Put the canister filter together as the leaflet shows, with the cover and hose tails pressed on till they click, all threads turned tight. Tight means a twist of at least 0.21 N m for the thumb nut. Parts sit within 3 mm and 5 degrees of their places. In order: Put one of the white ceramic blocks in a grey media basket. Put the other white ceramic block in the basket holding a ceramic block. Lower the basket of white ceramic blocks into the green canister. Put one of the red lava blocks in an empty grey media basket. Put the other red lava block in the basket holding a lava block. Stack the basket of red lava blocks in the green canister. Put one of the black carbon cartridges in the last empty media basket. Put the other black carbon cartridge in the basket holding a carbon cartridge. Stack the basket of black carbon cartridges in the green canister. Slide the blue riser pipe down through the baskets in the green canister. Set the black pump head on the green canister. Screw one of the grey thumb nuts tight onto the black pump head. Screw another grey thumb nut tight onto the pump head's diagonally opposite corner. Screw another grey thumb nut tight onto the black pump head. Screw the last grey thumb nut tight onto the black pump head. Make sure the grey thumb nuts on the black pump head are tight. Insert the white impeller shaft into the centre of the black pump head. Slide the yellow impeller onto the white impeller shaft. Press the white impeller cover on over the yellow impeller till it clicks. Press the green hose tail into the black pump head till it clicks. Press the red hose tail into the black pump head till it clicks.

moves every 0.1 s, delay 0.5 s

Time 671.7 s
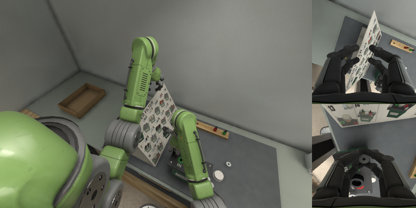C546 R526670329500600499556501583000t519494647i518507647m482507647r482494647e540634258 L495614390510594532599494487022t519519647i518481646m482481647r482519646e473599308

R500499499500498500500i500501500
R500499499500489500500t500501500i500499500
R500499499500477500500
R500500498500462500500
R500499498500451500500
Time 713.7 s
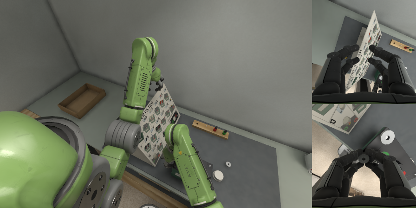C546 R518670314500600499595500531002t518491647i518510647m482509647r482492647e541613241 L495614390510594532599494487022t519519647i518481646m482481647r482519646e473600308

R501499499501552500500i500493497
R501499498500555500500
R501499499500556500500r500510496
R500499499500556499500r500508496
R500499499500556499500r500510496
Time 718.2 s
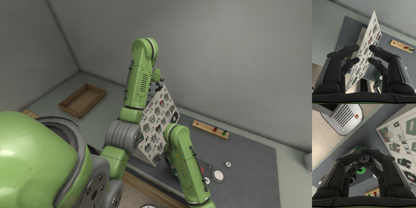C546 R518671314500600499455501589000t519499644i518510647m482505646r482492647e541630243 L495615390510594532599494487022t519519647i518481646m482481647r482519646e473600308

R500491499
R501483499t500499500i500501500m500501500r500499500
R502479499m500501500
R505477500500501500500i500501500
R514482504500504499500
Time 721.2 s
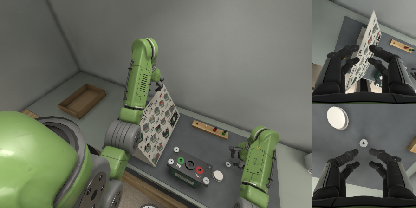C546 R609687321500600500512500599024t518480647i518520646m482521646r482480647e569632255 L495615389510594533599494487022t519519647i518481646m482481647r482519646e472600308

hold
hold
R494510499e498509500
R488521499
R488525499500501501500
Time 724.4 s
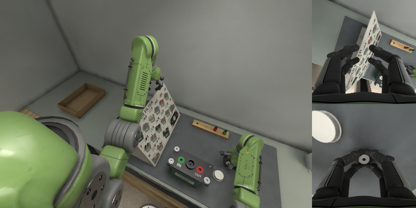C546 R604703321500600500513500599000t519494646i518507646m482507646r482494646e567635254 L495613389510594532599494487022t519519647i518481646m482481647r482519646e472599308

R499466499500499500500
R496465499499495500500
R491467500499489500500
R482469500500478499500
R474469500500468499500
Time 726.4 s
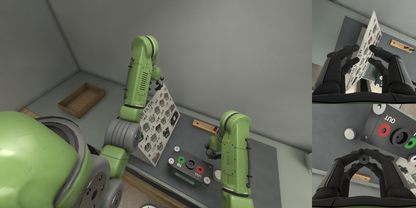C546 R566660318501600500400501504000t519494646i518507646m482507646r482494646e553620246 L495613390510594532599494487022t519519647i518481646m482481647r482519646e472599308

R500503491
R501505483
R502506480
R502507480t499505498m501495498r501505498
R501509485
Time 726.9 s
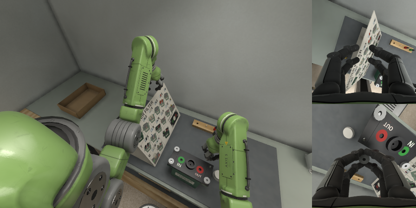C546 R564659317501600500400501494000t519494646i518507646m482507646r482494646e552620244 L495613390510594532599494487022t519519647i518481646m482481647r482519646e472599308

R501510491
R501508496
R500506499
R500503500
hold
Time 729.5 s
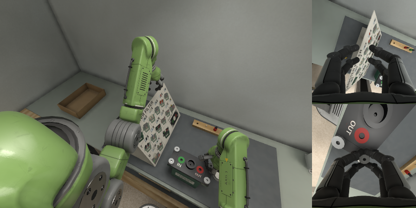C546 R565669308500600500497500600000t518494646i518507646m482508646r482495646e551629235 L495614390510594532599494487022t519519647i518481646m482481647r482519646e473599309

R501500498501530500500
R501499498501516500500
R501499498500506500500
hold
hold
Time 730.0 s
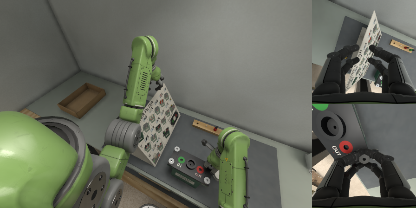C546 R565669307500600500579500561000t519494646i518506646m482508646r482495646e551631235 L495613390510594532599494487022t519519647i518481646m482481647r482519646e473599308

Rt500503498i500496498m500495498r500504498
Rt500501499i500498499m500498499r500501499
Rt500499500i500501500m500501500r500499500
Rt500499500i500502500m500502500r500499500
Rt500498500i500503500m500502500r500498500
R501500498t500498500i500503500m500503500r500497500
Rt500494500i500507500m500506500r500493500
Rt500494500i500509500m500504500r500493500
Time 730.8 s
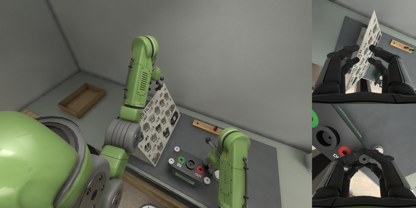C546 R565669307500600500591500542000t519493646i518506646m482508646r482494646e551633236 L495613390510594532599494487022t519519647i518481646m482481647r482519646e473599308

Ri500509501m500503500
Ri500507501
R500499499500496500500i500501501r500499501
R500499499500481499500i500498500
R500499499500465499500
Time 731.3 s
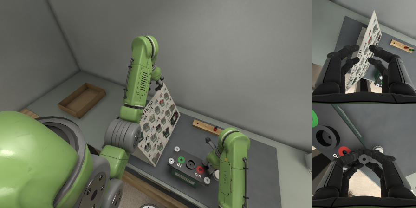C546 R565669307500600500591500542003t519489646i518509646m482511646r482491646e551633236 L495613390510594532599494487022t519519647i518481646m482481647r482519646e473599308

R500500499500454500500
R500500499500448500500
R500500499500445500500
R500500499500445500500
R500500499500445500500
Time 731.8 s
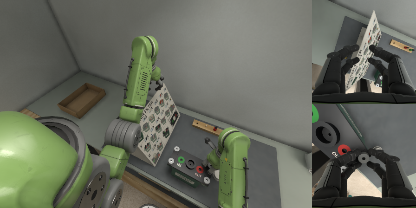C546 R565669307500600500585500553015t519485646i518517647m482514646r482485647e551632236 L495613390510594532599494487022t519519647i518481646m482481647r482519646e472599309

R500500499500445500500
R500500499500445500500
R500499499500445500500
R500499499500445500500
R500500499500445500500
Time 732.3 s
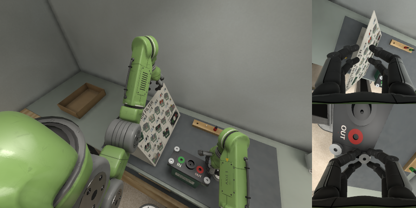C546 R565669307500600500505500600014t519485646i518515646m482514646r482485647e551629235 L495613390510594532599494487022t519519647i518481646m482481647r482519646e472599309

R500499499501445500500
R500499498501445500500
R499499499500445499500
R499500499500445499500
R500500499500445500500
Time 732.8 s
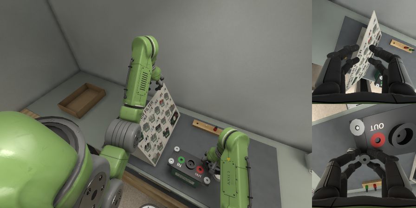C546 R565669308500600500417500555014t519485646i518515646m482514646r482485647e551624234 L495613390510594532599494487022t519519647i518481646m482481647r482519646e472599309

R501500498500445500500
R500499499500445500500e500496500
R500499499500445500500
R500499499500445500500e500501500
R500499499501445500500
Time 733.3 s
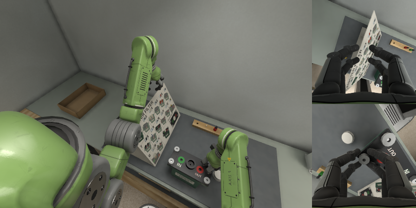C546 R565669308500600500410500457014t519485646i518515646m482514646r482485647e550620233 L495613390510594532599494487022t519519647i518481646m482481647r482519646e472599309

R500500499501445500500
R500499499500445500500
R500500498500444499500
R499499499501444499500
R499499499500445500500
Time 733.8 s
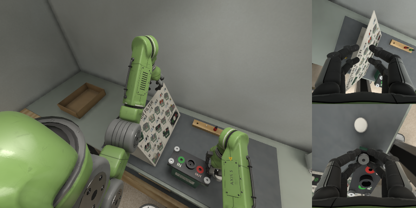C546 R565669308500600500491500400014t519485646i518515646m482514646r482485647e550617232 L495613390510594533599494487022t519519647i518481646m482481647r482519646e472599309

R500500499500446500500
R501500499500450500500
R500499498500457500500t500502500i500497500m500498500r500503499
R500499499500474500500t500504500i500495500m500496500r500506499
R500500499500490500500t500504500r500505500
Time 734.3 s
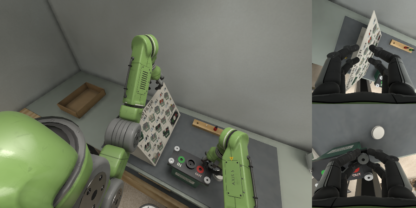C546 R565668308500600501581500442014t519485646i518515646m482514646r482485647e550613232 L495612390510594532599494487022t519519647i518481646m482481647r482519646e472598309

Rt500504500i500495500m500496500r500504500
R500499498500499500500t500504500i500495500m500496500r500504500
Rt500499500i500499500m500496500r500505500
R500500499i500500499m500496500r500505500
Rt500501500i500497499m500498500r500501500
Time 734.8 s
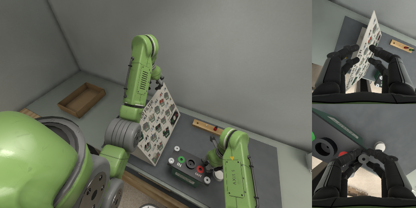C546 R565668308500600500598500519010t519487646i518513647m482513646r482488646e550611232 L495612390510594532599494487022t519519647i518481646m482481647r482519646e472598309

R500500499500503500500t500504499i500494498m500498499r500503498
R500499499500518500500
R500499499500535500500
R500500499501547500500
R500499498501553500500i500497499
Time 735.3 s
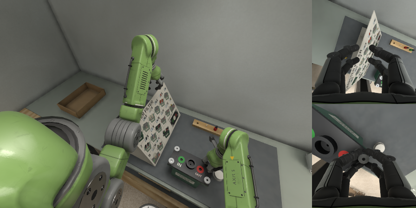C546 R565668308500600500598500521006t519488647i518511647m482508647r482493647e550611232 L495612390510594532599494487022t519519647i518481646m482481647r482519646e472598309

R500499499500555500500i500497499
R500499499500555500500
R500499499500555500500
R500499499500555500500
R501499499500555500500
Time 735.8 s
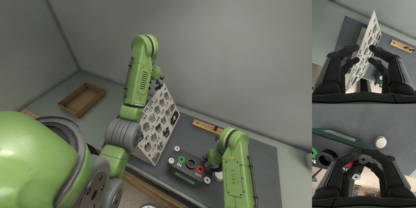C546 R565668308500600500597500476002t519490647i518508646m482508646r482494646e550613232 L495612390510594532599494487022t519519647i518481646m482481647r482519646e472598309

R501499499500556500500
R501499499500556500500
R502499499500555500500
R502499499500555500500
R502499499500555500500
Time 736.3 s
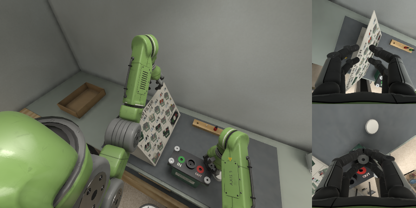C546 R565668307500600500530500405002t519490647i518508646m482508646r482494646e551619232 L495612390510594532599494487022t519519647i518481646m482481647r482519646e473598309

R502499498500556500500
R502499498500556500500
R502499498500555500500
R502499497500555500500e500503502
R501499497500555500500e500499500
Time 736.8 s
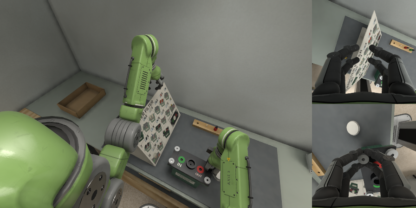C546 R565668307500600500433500426001t519490646i518508646m482508646r482494646e551624234 L495612390510594532599494487022t519519647i518481646m482481647r482519646e473598309

R501499497500555500500e500499501
R501499497500555500500e500500501
R501499497500555500500e500499501
R500499498500555500500e500500501
R500499499501556500500i500497499m500497499e500501502
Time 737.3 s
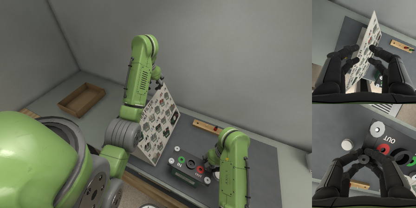C547 R565668307500600500402500520001t519491646i518508647m482509647r482495646e551629235 L495613389510594532599494487022t519519647i518481646m482481647r482519646e473598308

R500499499501556500500e500500501
R501499499500555500500e500498501
R501499499500555501500
R501499499501555500500
R501499498501550500500e501507503
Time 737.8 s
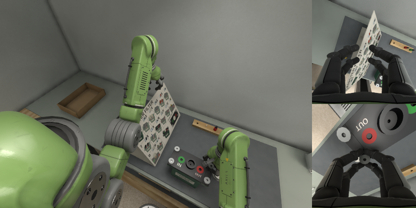C546 R565669307500600500467500594000t519492646i518507646m482509647r482495646e551629235 L495613390510594533599494487022t519519647i518481646m482481647r482519646e472598309

R501499498500542500500
R501500498500527500500t499500500i500501500m500499499r500499500
R500500498500511500500t499496500i500506500m500504500r500495500
Rt500494500i500509500m500506500r500492500
Ri500509501m500506501r500492501
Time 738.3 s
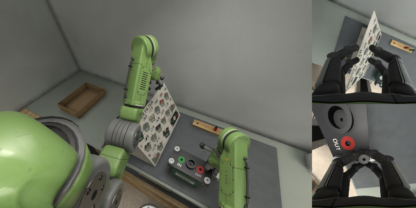C546 R565669308500600500565500576000t519492646i518506646m482508646r482494646e551631235 L495613390510594532599494487022t519519647i518481646m482481647r482519646e473599308

Ri500507501
Ri500504501m500502500
R500499499500497500500i500501500
R500499499500482500500i500499500
R500500499500465500500
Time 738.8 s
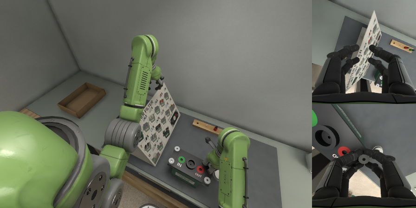C546 R565668307500600500590499543005t518488646i518509646m482511646r482490646e551632236 L495613390510594532599494487022t519519647i518481646m482481647r482519646e472598308

R500499499500454500500
R500499499500448500500
R500499499500445500500
R500500499500445500500
R500500499500445500500
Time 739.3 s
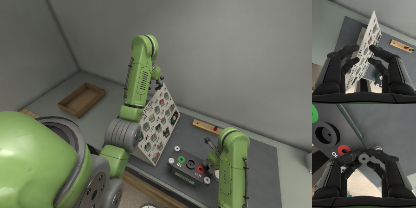C546 R565668307500600500585500553014t519485646i518516647m482514646r482485647e551632236 L495613390510594532599494487022t519519647i518481646m482481647r482519646e472598309

R500499499500445500500
R500499499500445500500
R500500499500445500500
R500499499500445500500
R500499499501445500500
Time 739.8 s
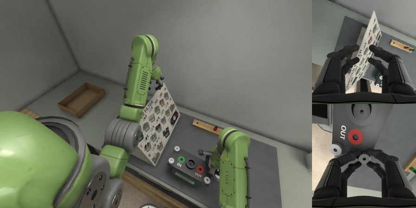C546 R565668308500600500505500600013t519485646i518515647m482515646r482485647e551628235 L495613390510594532599494487022t519519647i518481646m482481647r482519646e472598309

R500500499501445500500
R500500499500445499500
R500499499500445499500
R500499499500445500500
R500499498500445500500
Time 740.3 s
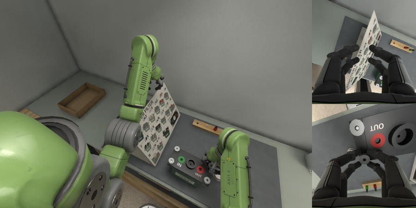C546 R565668308500600500417500556013t519485646i518515647m482515646r482485647e551623234 L495613390510594532599494487022t519519647i518481646m482481647r482519646e472598309

R500499499500445500500
R500499499500444500500e500498500
R500500499501444500500e500503500
R500500499501445500500
R500499499500445499500
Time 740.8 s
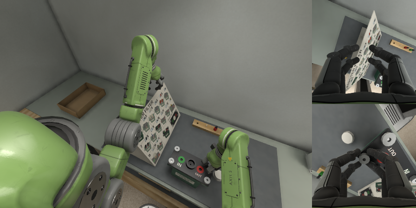C546 R565668308500600500410500457013t519485646i518515647m482515646r482485647e551619233 L495613390510594532599494487022t519519647i518481646m482481647r482519646e472598309

R500499499500445499500
R500499498500445500500
R500499499500445500500
R499500499500445500500
R500500499500445500500
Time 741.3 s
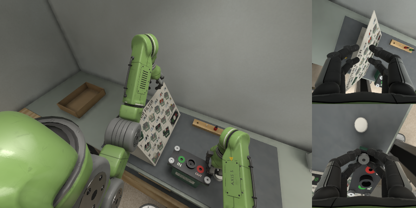C546 R565668308500600500491500400013t519485646i518515647m482515646r482485647e550616232 L495612390510594532599494487022t519519647i518481646m482481647r482519646e472598309

R500499499501446500500
R500499499501450500500
R500500498500457500500t500502501i500497500m500498500r500503500
R500500498500473500500t500504501i500495500m500495500r500505500
R500499499500489500500t500504500i500495500r500506500
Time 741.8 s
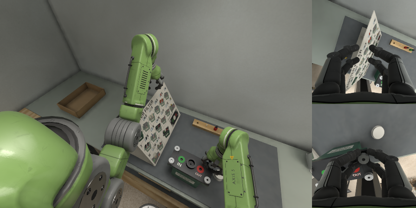C546 R565668308500600500581500442013t519485646i518515647m482515646r482485647e550611232 L495612390510594532599494487022t519519647i518481646m482481647r482519646e472598309

Rt500506500i500495500m500495500r500506500
R500500499t500506500i500495500m500495500r500506500
Rt499500500i500499500m500495500r500506500
Rt500502499i500497499m500499500r500503499
R500500499500503500500t500504498i500495497m500497498r500504497e500505501
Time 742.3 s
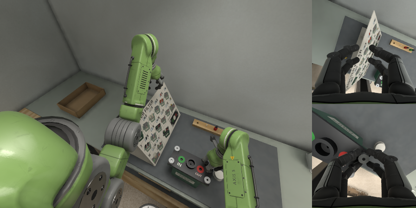C546 R565668308500600500598500519009t519487647i518513647m482513647r482487647e550611232 L495612390510594532599494487022t519519647i518481646m482481647r482519646e472598309

R500500499500518500500
R500499499500535500500i500495498r500503498
R501499499500547500500r500503499
R500499499500553500500
R500499499500555500500
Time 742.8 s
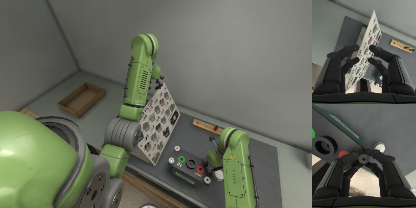C546 R565668308500600500598500521004t519490647i518510647m482508647r482493648e550611232 L495612390510594532599494487022t519519647i518481646m482481647r482519646e473598309

R500499499501555500500
R500499499500555500500
R500499499500555500500
R500499499500555500500
R500499499500556500500
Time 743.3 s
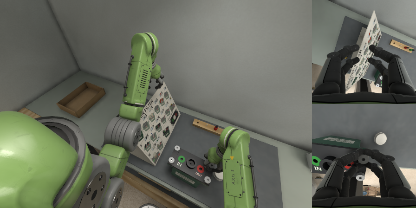C546 R565667307500600500590500457000t519492647i518507646m482507646r482494646e550615232 L495611390510594532599494487022t519519647i518481646m482481647r482519646e473597309

R501500499500555500500
R501500499500555500500
R501499498500555500500
R501499498500555500500
R501500499500556500500
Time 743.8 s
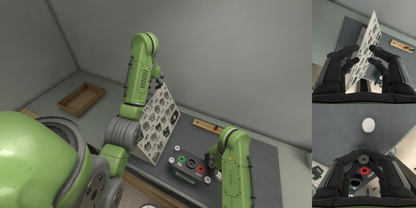C546 R565667308500600500509500400000t519493647i518506646m482508646r482494646e551620233 L495611390510594532599494487022t519519647i518481646m482481647r482519646e473597309

R501500499500555501500e501503501
R501499498500555501500
R500499498500555500500e500500501
R500500498500556500500e500500500
R500500498500555500500e500499500
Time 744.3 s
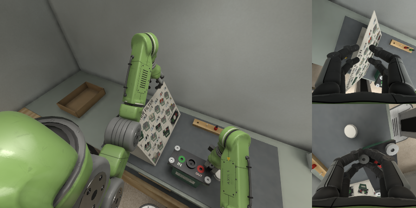C546 R565667307500600500419500441000t519493647i518506646m482508646r482494646e551626234 L495611390510594532599494487022t519519647i518481646m482481647r482519646e473597309

R500499498500555500500e500500502
R500499498500555500500e500500501
R500500499501556501500e500500501
R500499499501555500500e500500501
R501499498500555500500e500500501
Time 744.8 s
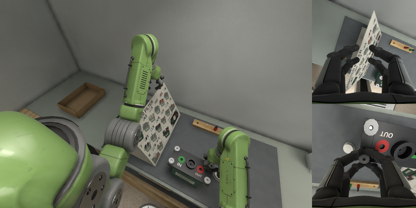C546 R565668307500600500408500540000t519493646i518507646m482508646r482495646e551628235 L495612390510594532599494487022t519519647i518481646m482481647r482519646e472598309

R501499499500555500500e500500501
R501499499500555500500e500500501
R501499499501555500500
R501499498501551500500
R501499498500543501500i500499499m500498499
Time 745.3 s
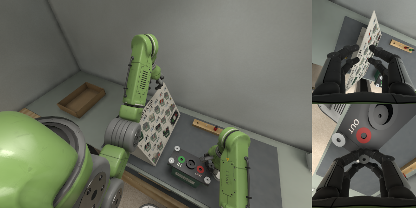C546 R565668308500600500487500599000t519493646i518507646m482508646r482495646e551628235 L495612390510594532599494487022t519519647i518481646m482481647r482519646e472598309

R501499499500527501500t500501500i500499500m500499500r500501500
R501499499500511500500t500499500i500501500m500501500r500499500
Rt500499500i500502500m500502500r500499500
R500500498t500498500i500503500m500503500r500498500
Rt500497500i500504500m500503500r500497500
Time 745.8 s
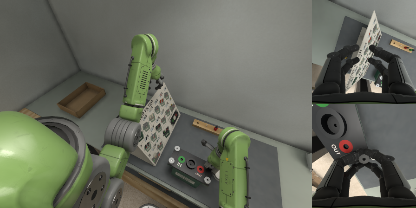C546 R565668307500600500577499564000t519493646i518507646m482508646r482494646e551630235 L495612390510594532599494487022t519519647i518481646m482481647r482519646e473598309

Rt500494500i500507501m500505500r500492500
Ri500508501r500491500
R501499499500493500500i500508501r500494500
R500499499500477500500r500498500
R500499499500462500500i500501500
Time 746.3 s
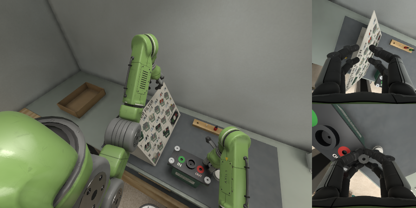C546 R565668308500600500590500543000t519491647i518507646m482510646r482493646e551631236 L495612390510594532599494487022t519519647i518481646m482481647r482519646e473598309

R500500498500451500500i500498500
R500500499501446500500t499500500
R500500499501445500500
R500499499500446500500
R500499499500445499500
